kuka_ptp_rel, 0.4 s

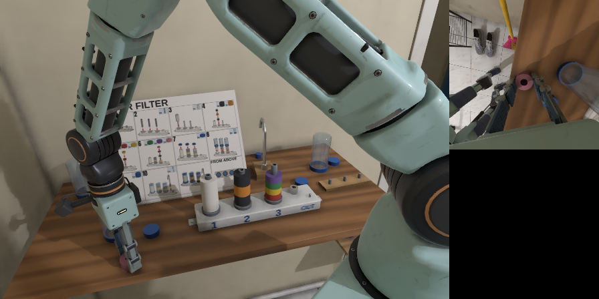R joints -34 43 -11 102 13 36 -73, 481 216 885, 0 0 -100, 100 -3 0, 39. Torso joints 414. Base. Camera 0 335 1367, 67 -58 -47, -68 -74 -5

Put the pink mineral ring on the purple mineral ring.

PTP_REL {A1 0.37, A2 -3.08, A3 -0.40, A4 1.21, A5 -0.80, A6 1.83, A7 -0.18}
GRIP(33.5)
